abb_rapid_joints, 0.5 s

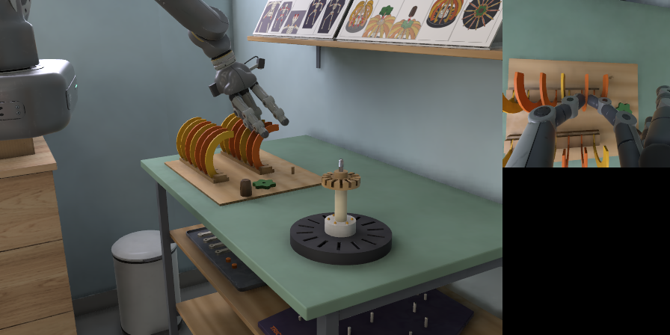R joints -73 63 -35 79 9 39 113, 571 501 123, 39 -3 -92, 17 -98 10, 0, tips 0 -13 176, 30 120 161, 0 10 178, -30 120 161. Torso joints 866. Base. Camera 232 -800 414, 23 93 -29, 97 -25 -3
MoveAbsJ [-73.3,62.7,-35.1,78.8,9.0,38.6,112.6], vmax, fine, tool0;
g_MoveTo 0.0;
Set_thumb [0.0,-13.0,175.6];
Set_index [30.3,120.3,160.6];
Set_middle [0.0,9.8,177.9];
Set_ring [-30.3,120.4,160.8];
Set_torso [865.9];
Set_base [0.0,0.0,0.0];

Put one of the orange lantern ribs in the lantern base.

MoveAbsJ [-74.4,57.9,-36.4,80.9,7.2,41.4,110.5], vmax, fine, tool0;
Set_thumb [0.0,-7.1,173.4];
Set_index [30.3,105.1,171.2];
Set_middle [0.0,0.0,174.0];
Set_ring [-30.3,105.5,171.1];
